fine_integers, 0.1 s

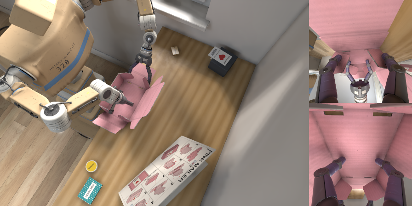R 412 -38 19, 0 30 -95, -100 2 1, 75, tips 0 -46 146, 0 46 147. L 427 105 42, 2 -67 -74, 100 -1 4, 104, tips 0 63 148, 0 -58 150. Base. Camera 755 -367 1152, -15 32 -93, 89 45 1
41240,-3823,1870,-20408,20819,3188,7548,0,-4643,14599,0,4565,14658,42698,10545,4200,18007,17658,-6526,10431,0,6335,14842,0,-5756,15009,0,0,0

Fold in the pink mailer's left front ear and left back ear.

41176,-3879,738,-20394,20819,3000,8371,0,-5021,14627,0,4980,14851,42800,9644,4508,17651,17100,-6609,8625,0,5435,14842,0,-4656,15009,5,5,-2
